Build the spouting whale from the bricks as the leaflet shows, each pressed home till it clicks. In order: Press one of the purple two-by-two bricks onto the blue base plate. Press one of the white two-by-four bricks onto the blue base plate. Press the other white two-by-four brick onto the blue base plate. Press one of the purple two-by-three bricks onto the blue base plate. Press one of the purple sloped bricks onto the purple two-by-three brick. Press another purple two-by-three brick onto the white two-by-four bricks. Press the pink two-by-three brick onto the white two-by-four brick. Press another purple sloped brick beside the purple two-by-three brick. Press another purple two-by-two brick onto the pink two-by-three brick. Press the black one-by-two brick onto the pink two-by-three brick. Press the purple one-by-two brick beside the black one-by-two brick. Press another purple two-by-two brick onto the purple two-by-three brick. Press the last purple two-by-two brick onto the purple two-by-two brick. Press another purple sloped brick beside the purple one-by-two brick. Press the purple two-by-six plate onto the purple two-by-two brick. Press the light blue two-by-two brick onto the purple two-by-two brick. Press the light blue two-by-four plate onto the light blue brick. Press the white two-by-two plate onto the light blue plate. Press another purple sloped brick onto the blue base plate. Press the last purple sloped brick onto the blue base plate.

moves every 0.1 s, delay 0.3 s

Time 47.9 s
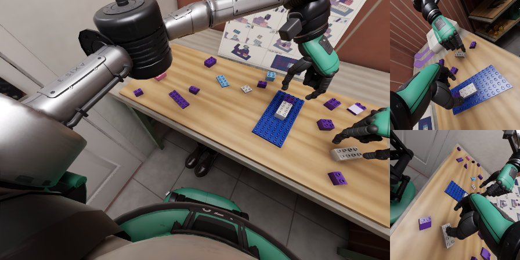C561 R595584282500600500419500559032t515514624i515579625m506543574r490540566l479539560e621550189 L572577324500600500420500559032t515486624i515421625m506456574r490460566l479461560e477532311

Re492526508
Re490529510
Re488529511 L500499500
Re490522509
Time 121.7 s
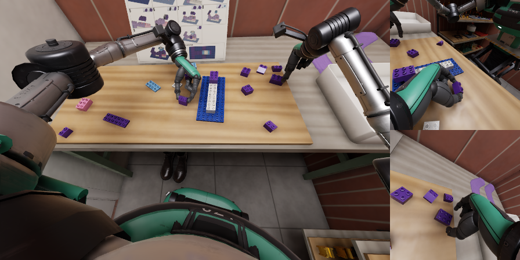C561 R582593360500600500545500589032t515514624i515579625m506543574r490540566l479539560e599569261 L488596338475571434407500536016t515476624i515436625m507455563r490458556l478458551e434547313

hold
Lt501488497i502511497
Lt499500500i500501500
Lt500501500i500499500
Lt500501500i500498500
Lt500501500i500498500
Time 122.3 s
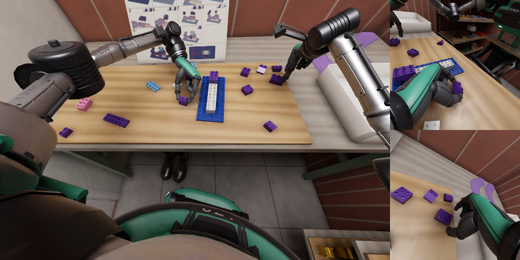C561 R582593360500600500545500589032t515514624i515579625m506543574r490540566l479539560e599569261 L488597338475571434407500536016t515477624i515436625m507455563r490458556l478458551e435547314

Lt500502500i500498500
Lt500508500i500490500m500501504r500501502l500501503
Lt500508500i500488500m500501506r500502506
Lt500505500m499500506l501502506
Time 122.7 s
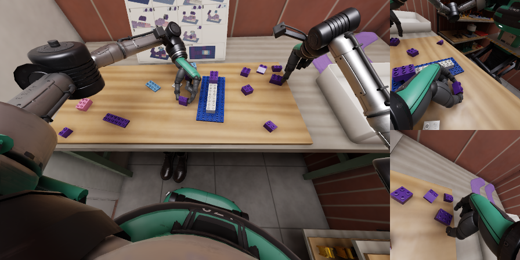C561 R582593360500600500545500589032t515514624i515579625m506543574r490540566l479539560e599569261 L488597338475571434407500536020t515479625i515433626m507455563r490458556l478458551e435547313

Lt500501500m499500506l501501504
Lm500500505r500500502l500500503
Lm500501504r500500502l500500502
Lr500500502
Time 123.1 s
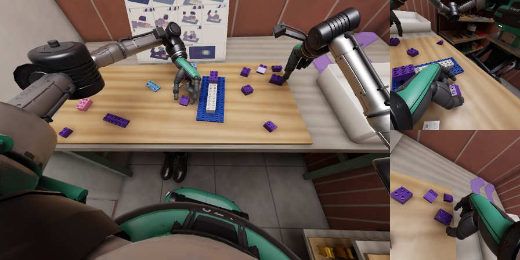C561 R582593360500600500545500589032t515514624i515579625m506543574r490540566l479539560e599569261 L488597338475571434407500536032t515486625i515422626m507456568r490460561l478460555e435547313

Lr500500502
Lr500500502l501500501
hold
L500497500
L500493501l500500501
L501489502
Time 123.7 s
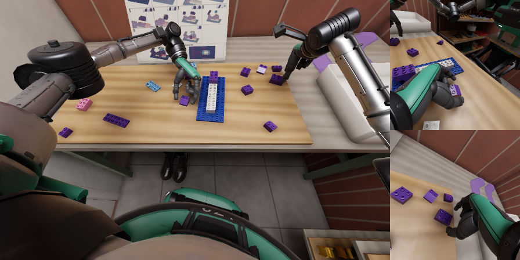C561 R582593360500600500545500589032t515514624i515579625m506543574r490540566l479539560e599569261 L488597338475571434407500536032t515486625i515421626m506457574r490460566l479461559e435547313

L501488502
L501488502
L501488502
L501488502
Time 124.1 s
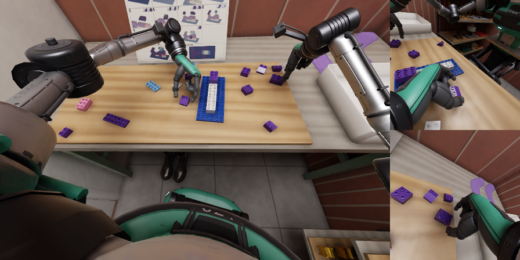C561 R582593360500600500545500589032t515514624i515579625m506543574r490540566l479539560e599569261 L488593338475571434407500536032t515486625i515421626m506457574r490460566l479461560e435546314

L501488502
L501490502
hold
hold
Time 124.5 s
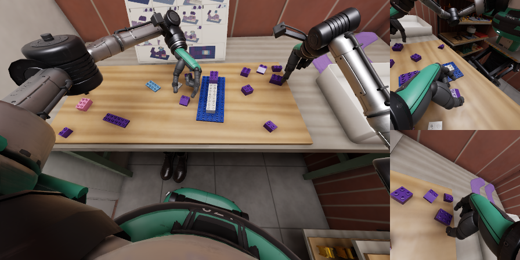C561 R582593360500600500545500589032t515514624i515579625m506543574r490540566l479539560e599569261 L488589339475571434407500536032t515486625i515421626m506457574r490460566l479461560e435544314

hold
L489498497502496500500
L478496494504492499500
L466496491506488498500e441492481
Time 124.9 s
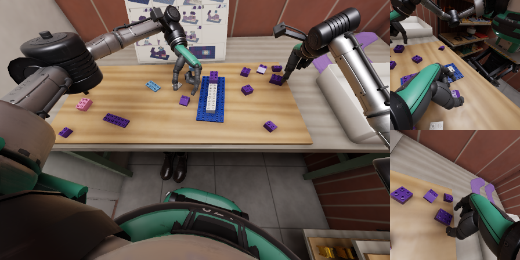C561 R582593360500600500545500589032t515514624i515579625m506543574r490540566l479539560e599569261 L489587340475571434407500536032t515486625i515421626m506457574r490460566l479461560e435544314

L459498488507485497500e435491473
L456498486508483498500
L457498486509483498500
L457498486509483499500
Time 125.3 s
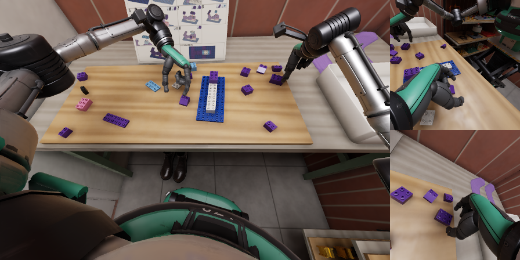C561 R582593360500600500545500589032t515514624i515579625m506543574r490540566l479539560e599569261 L477586336486576437402500521032t515486625i515421626m506457574r490460566l479461560e414541307

L457499486508483500500
L457499487508483500500
L457499487509484501500
L457498486509484502500
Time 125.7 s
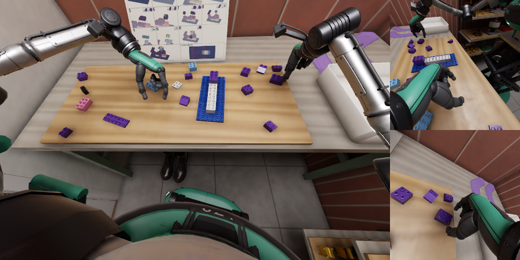C561 R582593360500600500545500589032t515514624i515579625m506543574r490540566l479539560e599569261 L462586331500583445400500499032t515486625i515421626m506457574r490460566l479461560e396539294

L457499486508483502500
L457499486508483502500
L458499486508484503500e487485447
L458500486508484504500e492487448
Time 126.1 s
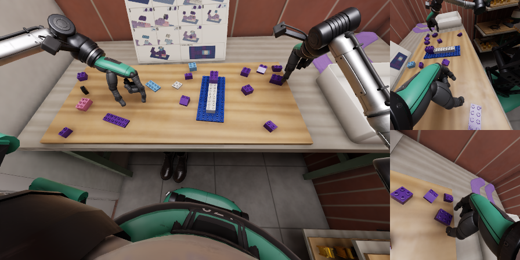C561 R582593360500600500545500589032t515514624i515579625m506543574r490540566l479539560e599569261 L445586326510590457403500476032t515486625i515421626m506457574r490460566l479461560e381533273

L458499487508483504500e496490448
L458499486508483504500
L459499486507484505500
L459500486506484506500
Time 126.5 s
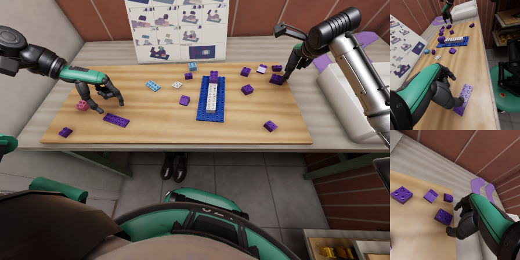C561 R582592360500600500545500589032t515514624i515579625m506543574r490540566l479539560e599568261 L427586321515595471412500453032t515486625i515421626m506457574r490460566l479461560e375526250

L459500487506484506500
L459500487507483506500
L460500487506483506500
L460501486505483507500
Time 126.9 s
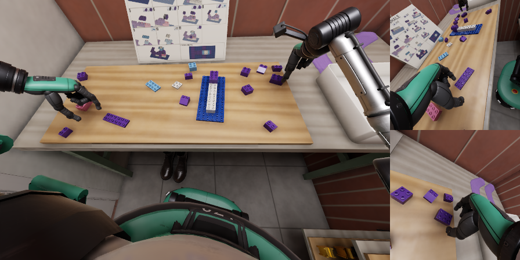C561 R582592360500600500545500589032t515514624i515579625m506543574r490540566l479539560e599569261 L410586315513598485426500433032t515486625i515421626m506457574r490460566l479461560e377522230

L461503487505484508500
L469507490504487507500
L478509493503490505500
L487509496502494503500
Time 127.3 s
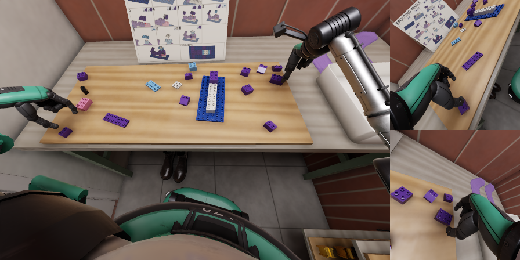C561 R582592360500600500545500589032t515514624i515579625m506543574r490540566l479539560e599569261 L391587310505600497446500416032t515486625i515421626m506457574r490460566l479461560e383518213

L494507498
L498504500500499501500
L500502500
hold
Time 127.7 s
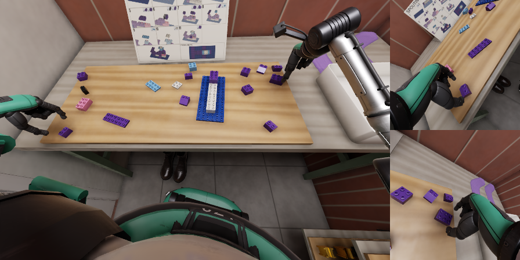C561 R582592360500600500545500589032t515514624i515579625m506543574r490540566l479539560e599569261 L384590308500600500455500411032t515486625i515421626m506457574r490460566l479461560e385517209

hold
hold
L501504497500499500500t500495500i500505500
L502509494500498500500
L502515495t500495500i500505500
